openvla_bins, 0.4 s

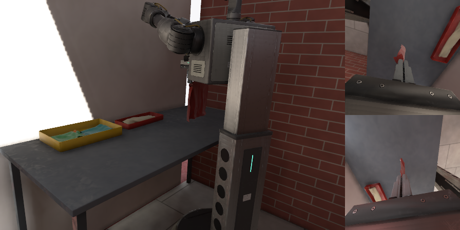R 240 -242 1599, -6 97 21, 82 17 -55, 2. L 102 -198 1407, -2 96 28, -81 -18 55, 2. Base. Camera 448, 4 -97 -25

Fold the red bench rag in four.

117 141 137 128 128 129 0 118 141 139 127 126 129 0 128 128 128
